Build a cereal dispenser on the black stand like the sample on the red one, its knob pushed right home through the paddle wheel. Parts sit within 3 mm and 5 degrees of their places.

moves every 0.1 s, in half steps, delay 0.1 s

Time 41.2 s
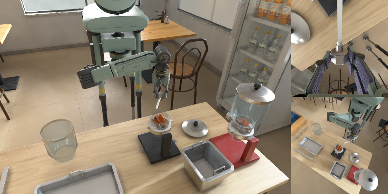C533 R519649481504599512402501522039e431612463

R455502479501462502500e465498516
R455502479498462501500e465500516
R458502480498462501500e464494519
R458500480500464500500e466484525
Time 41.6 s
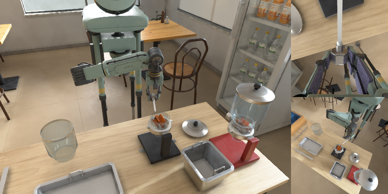C533 R509649477500599513400501492039e422612467

R465500483500470500500e469480525
R474500486500476500500e481492515
R482500490498484501500
R488500493498492501500
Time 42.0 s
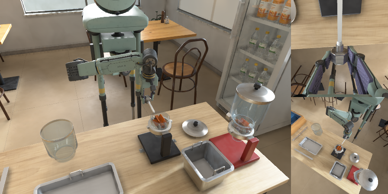C533 R502649473497599512405501469039e416609472

R493500497500496500500
hold
hold
hold
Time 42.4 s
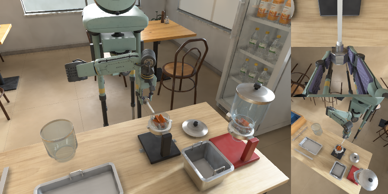C533 R500650472496599512406501465039e415610472

R502498499
R503498493500498500500
R502500489
R502500489
R502500489
